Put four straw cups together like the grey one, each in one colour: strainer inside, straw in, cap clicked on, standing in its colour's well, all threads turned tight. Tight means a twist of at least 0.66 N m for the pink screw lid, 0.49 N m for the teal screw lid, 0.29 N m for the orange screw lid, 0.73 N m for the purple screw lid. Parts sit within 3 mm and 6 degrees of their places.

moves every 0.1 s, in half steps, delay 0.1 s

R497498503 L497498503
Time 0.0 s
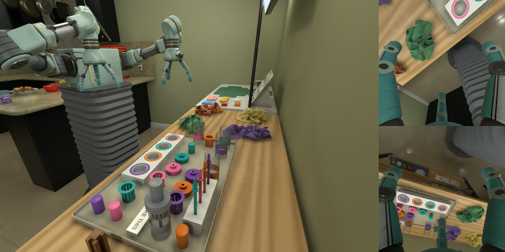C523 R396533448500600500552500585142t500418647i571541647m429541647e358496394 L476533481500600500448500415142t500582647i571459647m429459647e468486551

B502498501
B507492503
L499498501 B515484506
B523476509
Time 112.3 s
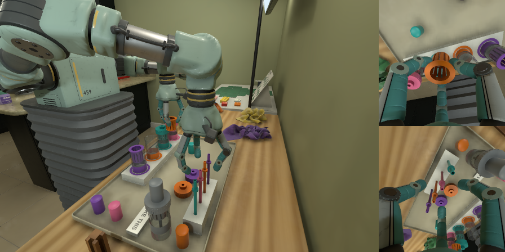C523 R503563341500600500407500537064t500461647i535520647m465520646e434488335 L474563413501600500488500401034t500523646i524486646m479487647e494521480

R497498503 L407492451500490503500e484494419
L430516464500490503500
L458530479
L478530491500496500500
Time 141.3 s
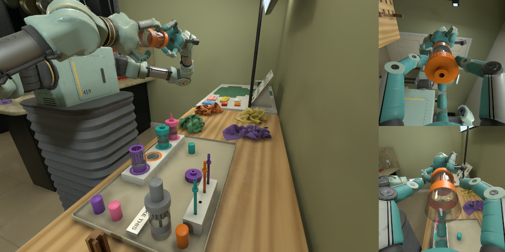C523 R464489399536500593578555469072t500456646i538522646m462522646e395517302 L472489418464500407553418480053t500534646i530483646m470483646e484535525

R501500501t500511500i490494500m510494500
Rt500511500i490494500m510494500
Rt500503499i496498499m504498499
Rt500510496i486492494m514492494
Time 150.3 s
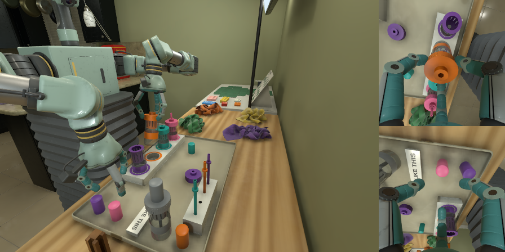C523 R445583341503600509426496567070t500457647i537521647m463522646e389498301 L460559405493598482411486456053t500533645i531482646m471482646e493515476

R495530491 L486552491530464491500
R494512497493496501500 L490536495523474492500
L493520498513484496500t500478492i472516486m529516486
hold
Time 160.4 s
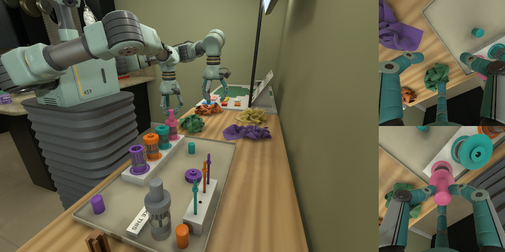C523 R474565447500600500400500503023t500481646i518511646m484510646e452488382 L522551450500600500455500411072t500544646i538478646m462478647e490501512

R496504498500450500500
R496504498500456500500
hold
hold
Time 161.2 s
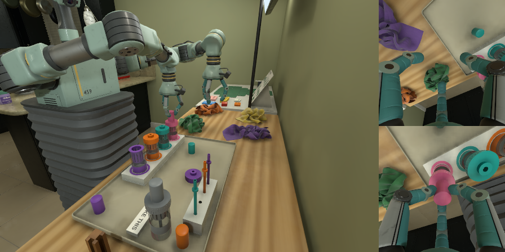C523 R474566447500600500403500476023t500481646i518511646m484510646e452488382 L522551450500600500455500411072t500544646i538478646m462478647e490501512

hold
R497498497
R497504500
R497510500
R497516500
R496520498
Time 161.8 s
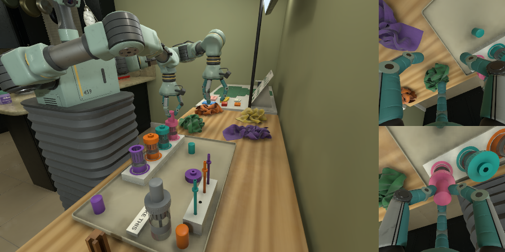C523 R474567447500600500403500476023t500481646i518511646m484510646e452489383 L522551450500600500455500411072t500544646i538478646m462478647e490501512

R496526498
R496530498
R497530497
hold
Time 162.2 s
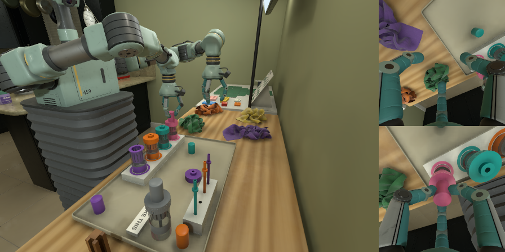C523 R474568447501600500403501477023t500481645i518511645m484510645e452490383 L522550450500600500455500411072t500544646i538478646m462478647e490501512

R496518496
R496506496
R496496496
R496488498
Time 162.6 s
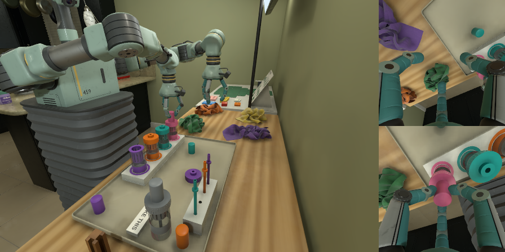C523 R474568447500600500403500477023t500481645i518511645m484510645e452489383 L522551450500600500455500411072t500544646i538478646m462478647e490501512

R496484498
R496482498
hold
hold
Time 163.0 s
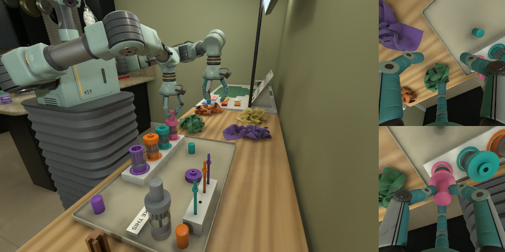C523 R474566447500600500403500476023t500481645i518511645m484510645e452488383 L522551450500600500455500411072t500544646i538478646m462478647e490501512

R496494498
hold
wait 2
R496502498
R496508498
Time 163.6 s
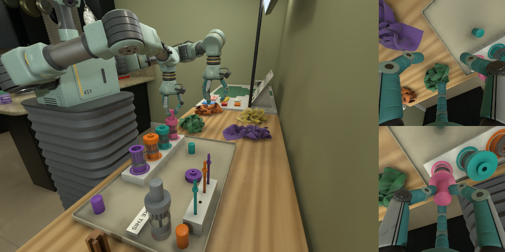C523 R474565447500600500403500476023t500481645i518511645m484510645e452488382 L522551450500600500455500411072t500544646i538478646m462478647e490501512

R496510498
R496508498
R496504498
hold
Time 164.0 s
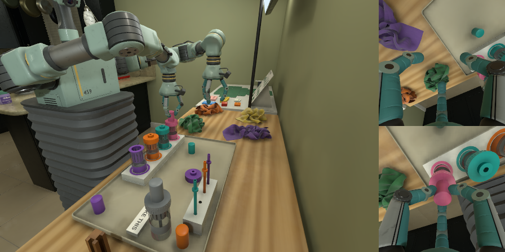C523 R474567447500600500403500477023t500481645i518511645m484510645e452489382 L522551450500600500455500411072t500544646i538478646m462478647e490501512

hold
Rt500516492i479488488m521487487
R499496499t500506498i492496497m508495497
Rt500499500i501500500m499500500
R499492499t500498500i502501500m499501500 L496498496500496500500
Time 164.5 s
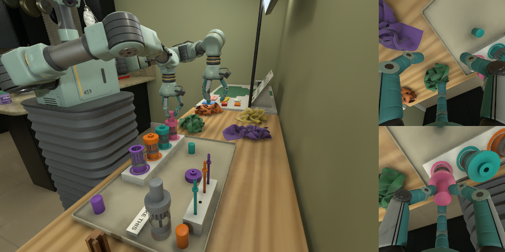C523 R474567447500600500403500476026t500480646i519511646m483510646e452489382 L522551450500600500455500411072t500544646i538478646m462478647e490501512

R496476496506490497500t500497500i502501500m498502500 L491508481500486500500
R493454490514478492500t500496500i503502500m497502500 L485520461500468500500
R489424474526462487500t500487500i511506500m488507500 L475536433501446499500
R484404454532452481500t500480500i517510500m482510500 L468548409501428499500
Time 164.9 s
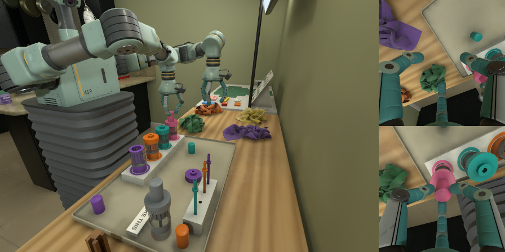C523 R473562446503600506406505467037t500473646i524514646m478513646e451486377 L521553445500600499468499405072t500544646i538478646m462478647e492504509

R479392434537444476500i514508500 L462560393500416500500
R474392420539440471500t500490500i508505500m490505500 L461564386500408500500
R470398410538438467500 L459566387500406500500
R467406404536438463500 L459566387500404500500e501576397
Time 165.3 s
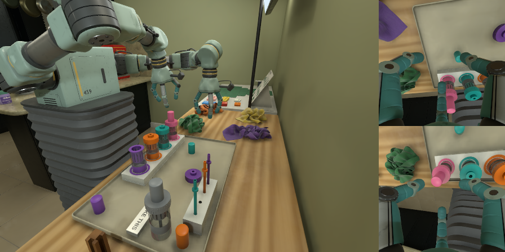C523 R471546437511596527420524445070t500457646i537521646m463522646e445482358 L516563429500600500510500401072t500544646i538478646m462478647e494511498

R467412399535440458500 L461566389500406500500e494576392
R466418394532444456500 L459566387499406499500
R466424392531446451500 L461566386499406499500e482558388
R465428390530448447500 L461566386499406499500e476548388
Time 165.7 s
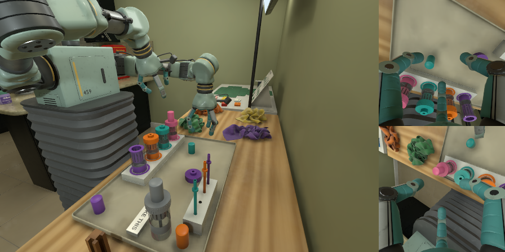C523 R466530418521583552455555430071t500456646i537522646m462522646e425487324 L509575409500600500565500424072t500544646i538478646m462478647e493525477

R465430387530450444500 L461564389500404500500e470538387
R465432387527452441500 L462564390500406500500e465532387
R465432387526456440500 L463560397500412500500e460526391
R466434389524460436500 L467554407499420499500e459522401
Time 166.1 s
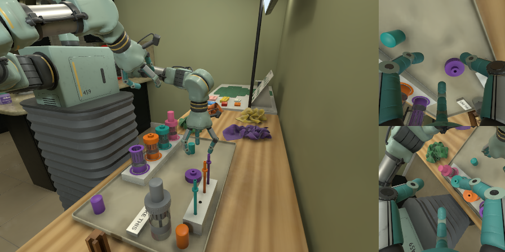C523 R461520402527567569491573432071t500456646i537522646m462522646e408496309 L503585392499600500592501461072t500544646i538478646m462478647e489529463

R468432390524464433500 L472542427499436499500e463518420
R466434392525466430500 L479532448499452499500e470510440
R466434392523470428500 L488518473499472499500e481508460
R466434392522474427500 Le491502479
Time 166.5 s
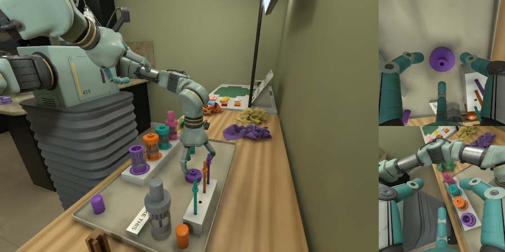C523 R455509384533545583532577445071t500456646i537522646m462522646e386508299 L499593380500600500600500496072t500544646i538478646m462478647e483532450

R469432392520478426500
R469434394520482426500
R469436400519486427500
R471444409517490434500 L500496503500500500500
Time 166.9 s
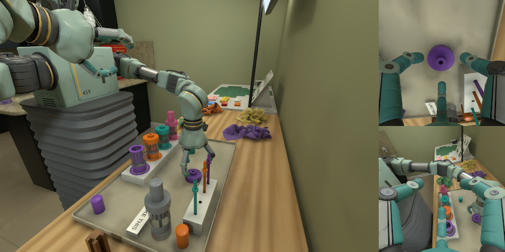C523 R450497366536520591568562460071t500456646i537522646m462522646e370517296 L499593379500600500600500500072t500544646i538478646m462478647e482533448

R478454427514494445500
R484466449510498461500
R489480474506500478500
R495488491503500489500
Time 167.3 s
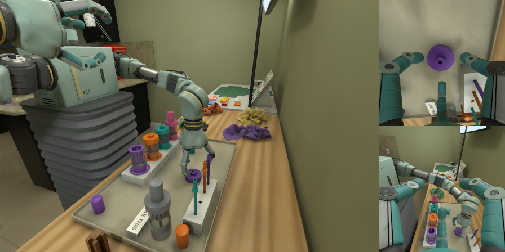C523 R447490353537502593584542466071t500456646i537522646m462522646e363520296 L499593378500600500600500500072t500544646i538478646m462478647e482533448

hold
hold
L497498503
hold
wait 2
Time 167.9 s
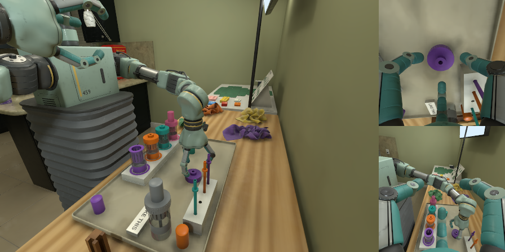C523 R447489352537500593586540467071t500456646i537522646m462522646e362521296 L499593379500600500600500500072t500544646i538478646m462478647e482533448

R500498508 L498496504
L498496507
R500498508
hold
hold
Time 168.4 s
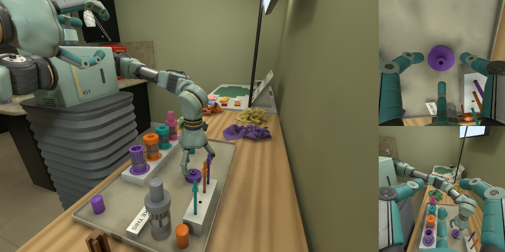C523 R447489353537500593585540467071t500456646i537522646m462522646e363521296 L499593379500600500600500500072t500544646i538478646m462478647e483533448

hold
L500508503
L500520503
L497536503
L497544503
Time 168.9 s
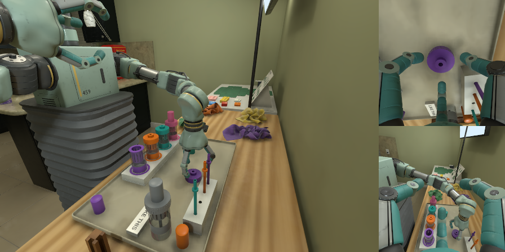C523 R447489353537500593586540467071t500456646i537522646m462522646e363521296 L499595379500600500600500500072t500544646i538478646m462478647e482533448

L497540503
L498532504
hold
hold
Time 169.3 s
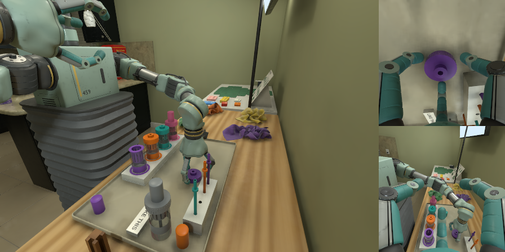C523 R447489353537500593585540467071t500456646i537522646m462522646e363521296 L499602379500600500600500500072t500544646i538478646m462478647e481537448

hold
hold
R493496490 L499500501t500492501i493504501m507504500
R487496474 Lt500489501i490506501m510506500
R479496454501500504500e480488499 Lt500488500i490506500m511506500
